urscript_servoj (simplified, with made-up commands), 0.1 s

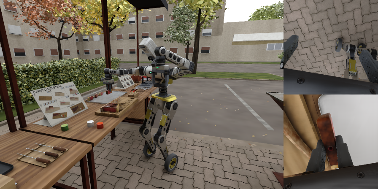R joints 74 65 -66 100 -95 100 4, 436 -343 136, -1 0 -100, 50 -87 0, 19. L joints 120 58 -97 70 -81 113 -166, 464 419 323, 0 0 -100, 0 -100 0, 110. Torso joints 395. Base. Camera 1239 1118 518, -64 -73 -26, -75 66 -1
right: servoj([1.2881, 1.1293, -1.1556, 1.7493, -1.6586, 1.7523, 0.0650])
right: rq_move(211)
left: servoj([2.0989, 1.0042, -1.6890, 1.2301, -1.4092, 1.9734, -2.8977])
left: rq_move(0)
set_torso([0.395])
set_base([0.000, 0.000, 0.0000])

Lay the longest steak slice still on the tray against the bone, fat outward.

right: servoj([1.2891, 1.1283, -1.1553, 1.7510, -1.6587, 1.7542, 0.0674])
right: rq_move(219)
left: servoj([2.0984, 1.0058, -1.6891, 1.2296, -1.4094, 1.9729, -2.8997])
set_base([0.000, 0.000, 0.0160])
